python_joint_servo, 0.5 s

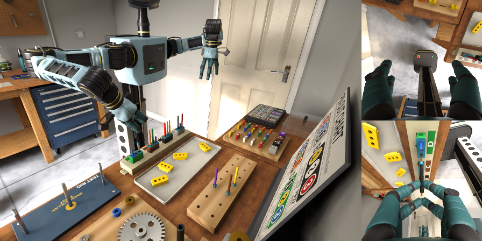R joints 85 110 -88 110 -54 82 7, 333 -411 164, 10 57 -82, -98 18 0, 2, tips 19 -9 131, 19 9 131, -19 5 125, -19 -5 124. L joints 103 31 -81 106 -75 102 -13, 408 68 261, 0 0 -100, 0 -100 0, 112, tips 19 66 131, 19 -66 131, -19 -66 131, -19 66 131. Torso joints 747. Base. Camera 738 -850 482, -42 78 -46, 88 48 2
right.servo_j([1.486, 1.918, -1.539, 1.911, -0.951, 1.424, 0.114])
right.gripper.move(0.002)
right.move_thumb(0.019, -0.009, 0.131)
right.move_index(0.019, 0.009, 0.131)
right.move_middle(-0.019, 0.005, 0.125)
right.move_ring(-0.019, -0.005, 0.124)
left.servo_j([1.791, 0.537, -1.415, 1.842, -1.312, 1.775, -0.225])
left.gripper.move(0.112)
left.move_thumb(0.019, 0.066, 0.131)
left.move_index(0.019, -0.066, 0.131)
left.move_middle(-0.019, -0.066, 0.131)
left.move_ring(-0.019, 0.066, 0.131)
torso.move(0.747)
base.move(0.000, 0.000, 0.000)

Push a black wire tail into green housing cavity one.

right.servo_j([1.470, 1.901, -1.552, 1.901, -0.960, 1.414, 0.115])
right.gripper.move(0.000)
right.move_thumb(0.019, -0.002, 0.128)
right.move_index(0.019, -0.003, 0.126)
right.move_middle(-0.019, -0.012, 0.114)
right.move_ring(-0.019, 0.012, 0.113)
